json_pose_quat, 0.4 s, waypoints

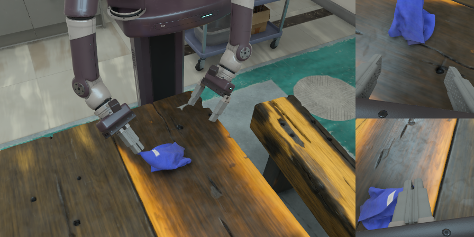R 491 -330 156, 69 33 -65, 43 -90 0, 3. L 401 -70 119, 19 -64 -74, -97 -23 -5, 94. Camera 1054 -474 865, -63 30 -72, 43 90 0
{"right": {"position": [0.491, -0.330, 0.156], "rotation": [0.094, -0.885, -0.200, -0.410], "gripper": 0.003}, "left": {"position": [0.401, -0.070, 0.119], "rotation": [0.204, 0.729, -0.584, 0.293], "gripper": 0.094}}

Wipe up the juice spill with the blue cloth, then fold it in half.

{"right": {"gripper": 0.000}, "left": {"position": [0.423, -0.094, 0.139], "rotation": [0.233, 0.752, -0.496, 0.366]}}
